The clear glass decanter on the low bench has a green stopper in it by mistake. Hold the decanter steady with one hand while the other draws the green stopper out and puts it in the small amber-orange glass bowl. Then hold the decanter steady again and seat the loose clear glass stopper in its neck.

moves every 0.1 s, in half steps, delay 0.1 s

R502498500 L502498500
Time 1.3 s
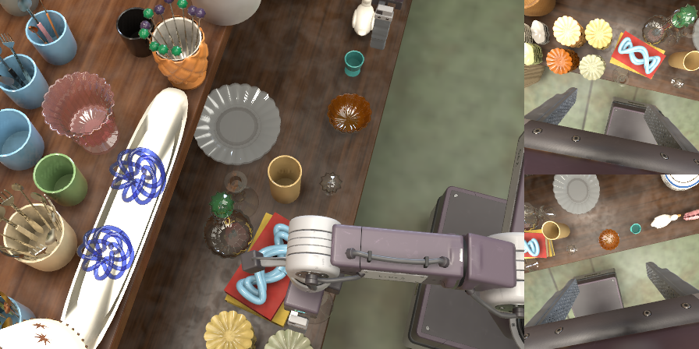C570 R545754416500600500527500596110e602706394 L511764298500600500527500596110e574706293

R496502492500498502500 L498504504500500504500
R485508482502494506495 L494512508502500508494
R471516467502490512500 L486526516504500516500
R457526451502486516495 L479540527507500524495
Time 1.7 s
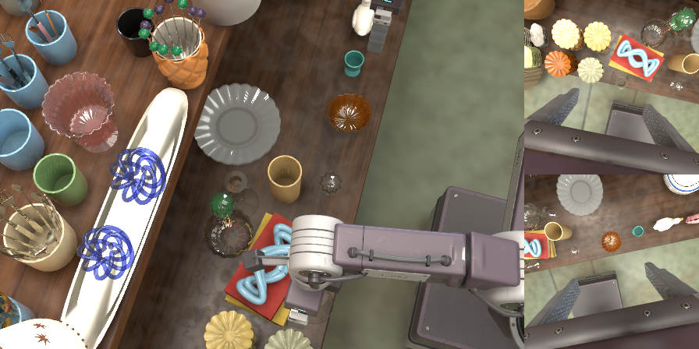C570 R542756412496600501523500597105e603705392 L509767299494600501527500596104e577704293

R448530442505484518500 L473550533509498530500
R442534436505482520497 L467556537509496534496
R440534434503482524500 L467556539509496536500
R440534434501484524496 L467556539509496538495
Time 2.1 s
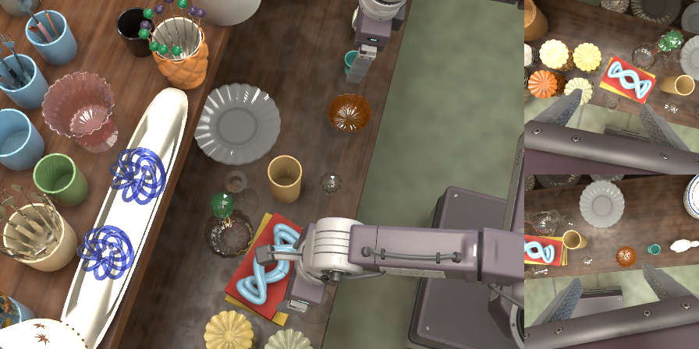C570 R530763399482598503511499599098e604703386 L503779307472596507525501597095e584701294

R440532434501484522500 L467554539511496538500
R440532434501484522496 L467556537511496538495
R440532432499486524500 L467556537509498538500
R440532432499486524497 L469554539509502538496
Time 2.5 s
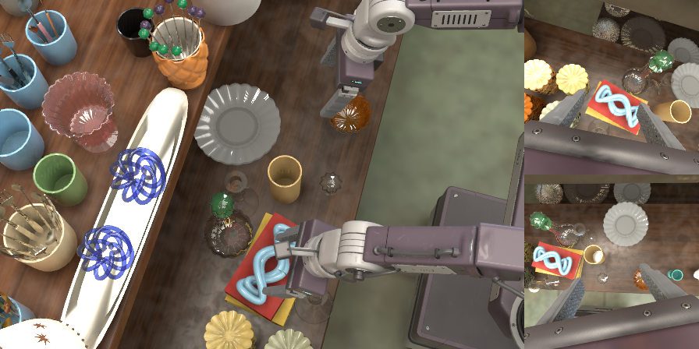C570 R517771385467594501500499600090e603704381 L495791315447584512522500598085e584700296

R440532432499486524500 L473550539509504534500
R440534432497488522496 L475544535507506532500
R440534432497488522500 L477538533507512528500
R440532434497488524496 L481532531507522524495
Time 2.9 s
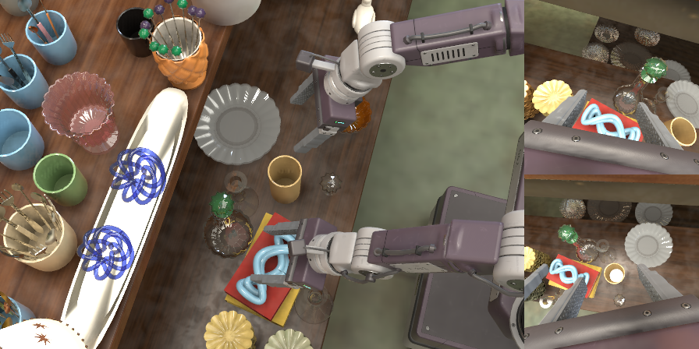C570 R504778370453588496491500600083e599707377 L490801322431570519527501596081e577705299

R442530432497490524500 L485530528509528520500
R442530432497490522497 L489528528509530520500
R442530434497490522500 L489528528511532518500
R444530436495492522500 L489526528511532518495
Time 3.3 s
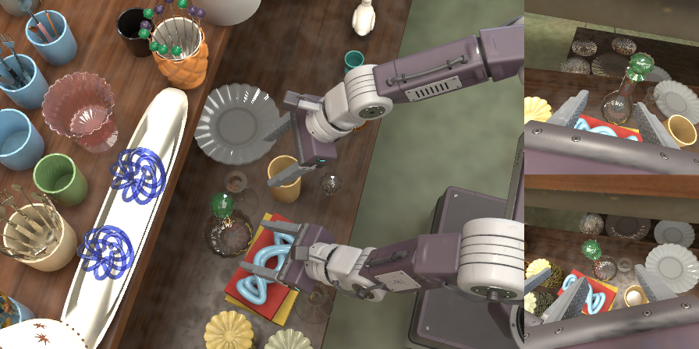C570 R492785356441580490484500599076e592712372 L486808328428558538547500588076e566713297

R452524445497494518500 L491526526510530516500
R467516461496494514500 L491526524510528516500
R481508479 L491522520510522514500
R494502492 L494516516508514510500
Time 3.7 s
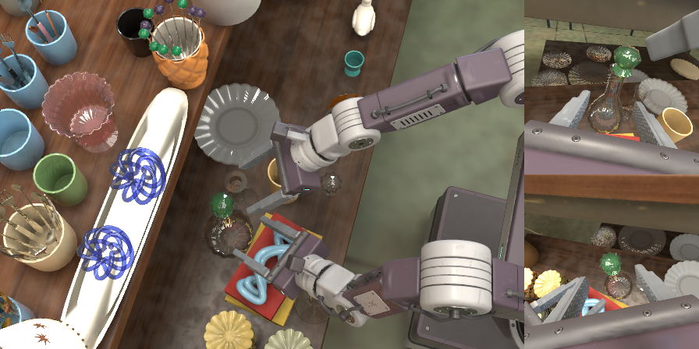C570 R484789348434574486480500598076e588717369 L484814333432547556563500577071e557723293

R500498498500500502500 L498508510504508506500
hold
hold
hold
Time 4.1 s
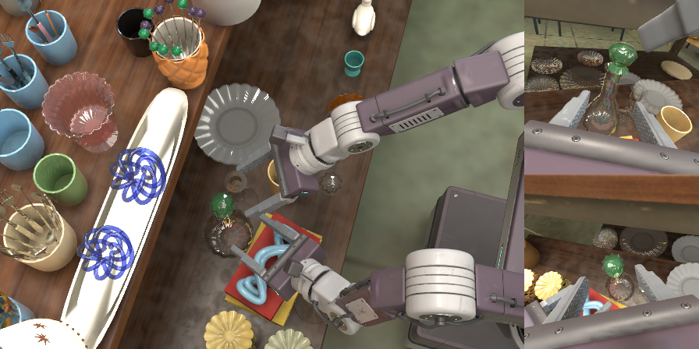C570 R484789347433573486480500598076e588717369 L484815334433544559566500575071e555726293

hold
hold
R502496502 L502496502
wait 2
L502498500
hold
R500500502500500500496 L500500502500500502496
R492510500 L490504508
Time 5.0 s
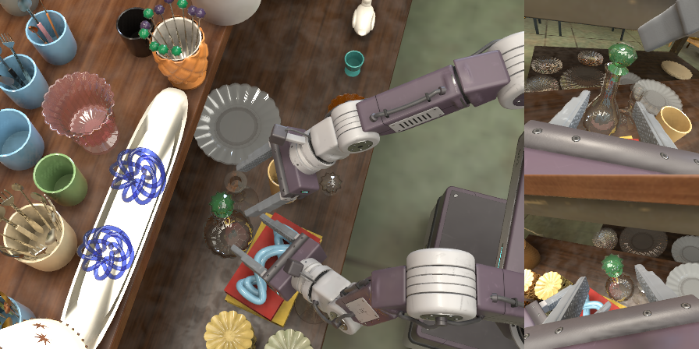C570 R483789347433573487480500598076e588717369 L484815335432544559566500575071e555726293

R482522497500500500491 L479510519500500500491
R470534495 L465520529
R460540493500500502495 L455524537500500500495
R456544493 L451528538
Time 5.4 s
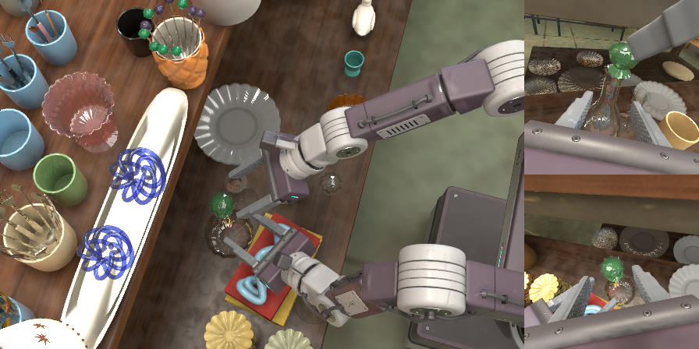C570 R477796346433573487480500598062e582725367 L476819340433544559566500575057e551732296

R460542493 L453526537500500500497
R468534495 L463518529
R478522497 L477510521
R490510498 L490504510
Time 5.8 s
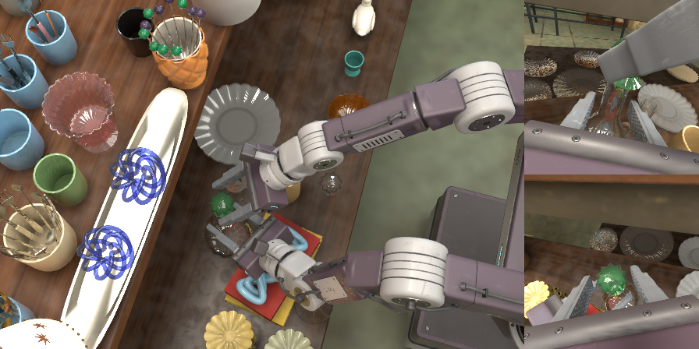C570 R470804345433573487480499598062e576736366 L468824346433544560566500575054e548740300

R498502498498500500497 L498500504
hold
L502498500500500500460
R502498502500500500460 L502498500500500500460
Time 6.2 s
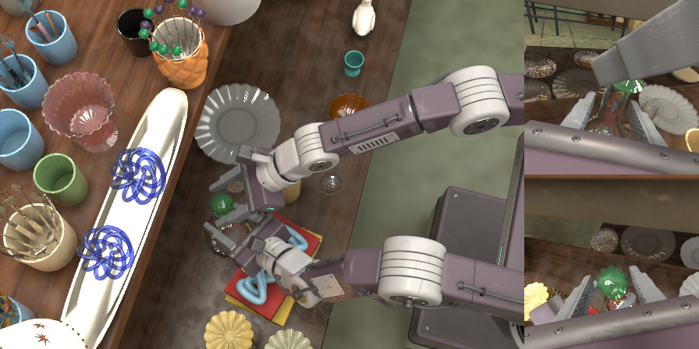C570 R469805345433573486480500598059e575738366 L468824347433544560566500575049e548741301

R502496502500500500460 L502498500500500500460
R502496500500500502460 L500498500500500500490
L500498500500500500490
R502498500 L502498500500498500490
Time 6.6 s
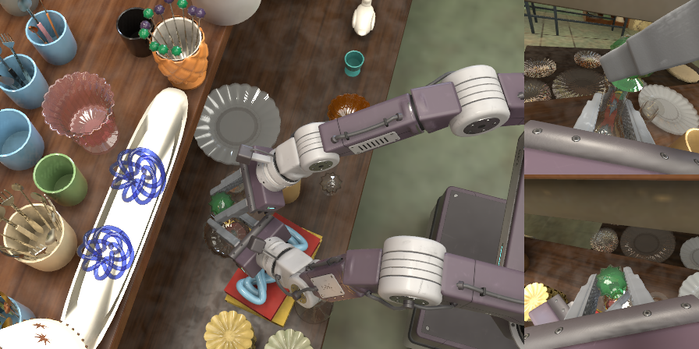C570 R469804345433573486480500598041e575737366 L468824347433544560566500575034e548741300

hold
L502498502500500500500
hold
hold
